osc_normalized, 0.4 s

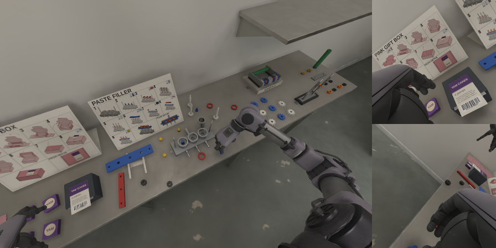R 355 -362 82, 0 0 -100, -2 100 0, 21, tips 15 29 124, 22 64 125, 5 65 125, -11 40 66, -27 38 60. L 443 358 216, 0 0 -100, -100 0 0, 96, tips 15 12 123, 26 -105 124, 5 -106 125, -16 -106 122, -40 -102 103. Base. Head -34 58. Camera 217 -39 776, 44 -30 -85, -56 -83 0

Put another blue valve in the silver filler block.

[-0.022, -0.022, -0.031, -0.011, 0.002, 0.050, 0.56, 0.000, 0.000, 0.000, 0.000, 0.000, 0.000, 0.000, 0.000, 0.000, 0.000, 0.000, 0.000, 0.000, 0.000, 0.000, 0.000, 0.000, 0.000, 0.000, 0.000, 0.000, -1.00, 0.000, 0.000, 0.000, 0.000, 0.000, 0.000, 0.000, 0.000, 0.000, 0.000, 0.000, 0.000, 0.000, 0.000, 0.000, 0.000, 0.000, 0.000, 0.000, 0.000]
